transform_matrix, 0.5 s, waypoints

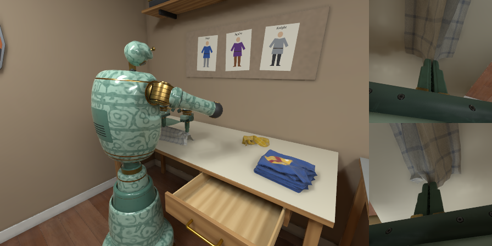R 414 -99 899, 0 0 -100, 99 13 0, 2. L 386 119 901, 0 -1 -100, -99 -14 0, 2. Base. Camera -505 -886 1320, 72 63 -29, 66 -75 -1
right matrix: -0.126 0.992 -0.002 0.414 0.992 0.126 -0.004 -0.099 -0.003 -0.003 -1.000 0.899; gripper: 0.002
left matrix: 0.139 -0.990 -0.004 0.386 -0.990 -0.139 -0.006 0.119 0.006 0.004 -1.000 0.901; gripper: 0.002
base: 0.000 0.000 0.000

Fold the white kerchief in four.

right matrix: -0.054 0.998 -0.012 0.350 0.999 0.054 0.000 -0.103 0.000 -0.012 -1.000 0.948; gripper: 0.003
left matrix: 0.072 -0.997 -0.012 0.338 -0.997 -0.072 -0.007 0.116 0.006 0.012 -1.000 0.949; gripper: 0.000
